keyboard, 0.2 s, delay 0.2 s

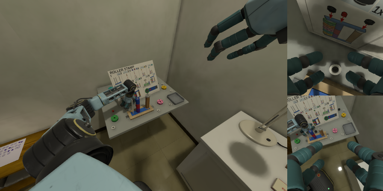R 200 73 263, -11 76 65, 99 0 16, 42, tips 19 -29 131, 19 29 131, -19 29 131, -19 -28 131. L -123 589 540, -14 99 10, 60 0 80, 34, tips 19 25 110, 19 -25 110, -19 -25 110, -19 25 110. Base. Head 40 41. Camera 605, 0 66 75, 100 0 0

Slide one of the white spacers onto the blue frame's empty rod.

R> x1 L> f1
